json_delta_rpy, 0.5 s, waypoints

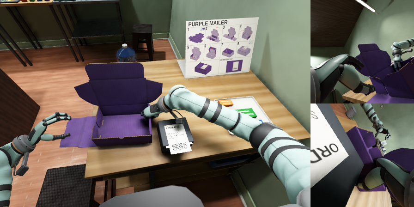R 467 -55 845, 28 6 -96, 1 100 7, 8, tips 13 27 105, 18 48 106, 2 47 105. L 429 255 921, 30 -82 -48, -52 29 -81, 56, tips 13 -5 104, 18 -73 105, 4 -74 105. Base. Head -10 46. Camera 124 -13 1387, 61 -12 -78, -17 -99 2

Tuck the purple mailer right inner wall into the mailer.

{"right": {"position": {"x": -1.0, "y": -0.5, "z": 0.1}, "rotation": {"roll": 0.0, "pitch": 0.2, "yaw": -0.4}, "grip": 0.25, "thumb": {"thumb_x": -0.1, "thumb_y": -3.4, "thumb_z": 0.1}, "index": {"index_x": -0.1, "index_y": 7.5, "index_z": 0.0}, "middle": {"middle_x": 1.0, "middle_y": 7.9, "middle_z": 0.1}}, "left": {"position": {"x": -0.7, "y": -0.9, "z": 0.2}, "rotation": {"roll": -0.2, "pitch": 0.5, "yaw": 0.1}, "grip": 0.70, "thumb": {"thumb_x": 0.1, "thumb_y": 0.2, "thumb_z": 0.0}, "index": {"index_x": 0.0, "index_y": -0.2, "index_z": 0.0}, "middle": {"middle_x": 0.0, "middle_y": 0.1, "middle_z": 0.0}}, "base": {"forward": 0.1, "left": -0.1, "turn_left": 0.0}}
